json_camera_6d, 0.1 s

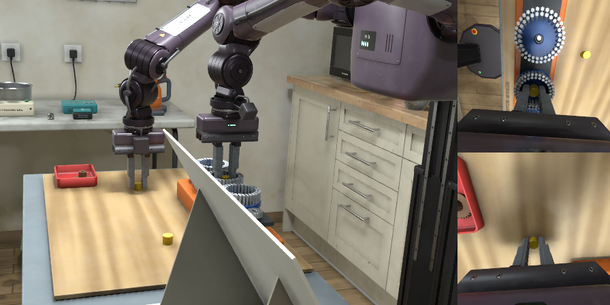R -207 68 1329, -5 97 25, 95 -4 32, 17. L -7 46 1132, -5 97 25, -95 4 -32, 17. Base. Camera 435, 5 -97 -25
{"right": {"position": [-0.207, 0.068, 1.329], "rotation": [-0.319, -0.248, 0.915, 0.947, -0.035, 0.320], "gripper": 0.017}, "left": {"position": [-0.007, 0.046, 1.132], "rotation": [0.322, 0.250, -0.913, -0.946, 0.036, -0.323], "gripper": 0.017}, "base": [0.000, 0.000, 0.000]}

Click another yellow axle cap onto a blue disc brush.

{"right": {"position": [-0.207, 0.069, 1.330], "rotation": [-0.319, -0.249, 0.915, 0.947, -0.034, 0.321], "gripper": 0.000}, "left": {"position": [-0.008, 0.043, 1.132], "rotation": [0.321, 0.249, -0.914, -0.946, 0.034, -0.323], "gripper": 0.032}, "base": [0.000, 0.000, 0.000]}
